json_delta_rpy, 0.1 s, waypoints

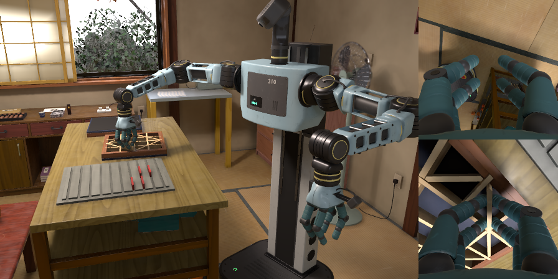R 429 -525 48, 1 2 -100, 95 30 1, 0, tips 19 -6 130, 19 9 131, -19 9 130, -19 -6 130. L 424 483 89, 0 5 -100, 99 -14 0, 24, tips 19 20 131, 19 -20 131, -19 -20 130, -19 21 131. Base. Camera 1133 915 587, -60 -74 -31, -77 63 0

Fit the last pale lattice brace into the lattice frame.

{"right": {"position": {"x": -0.4, "y": 1.0, "z": -5.0}, "rotation": {"roll": -0.6, "pitch": -0.3, "yaw": 0.0}, "thumb": {"thumb_x": 0.0, "thumb_y": 29.1, "thumb_z": -20.0}, "index": {"index_x": 0.0, "index_y": -42.9, "index_z": -37.5}, "middle": {"middle_x": 0.0, "middle_y": -41.1, "middle_z": -35.0}, "ring": {"ring_x": 0.0, "ring_y": 40.1, "ring_z": -35.8}}, "left": {"position": {"x": 0.3, "y": -0.3, "z": 0.0}, "rotation": {"roll": -0.2, "pitch": -0.1, "yaw": 0.0}, "thumb": {"thumb_x": 0.0, "thumb_y": 0.2, "thumb_z": -0.4}, "index": {"index_x": 0.0, "index_y": -1.0, "index_z": 0.0}, "middle": {"middle_x": 0.0, "middle_y": -0.1, "middle_z": 0.0}, "ring": {"ring_x": 0.0, "ring_y": 0.1, "ring_z": 0.0}}}
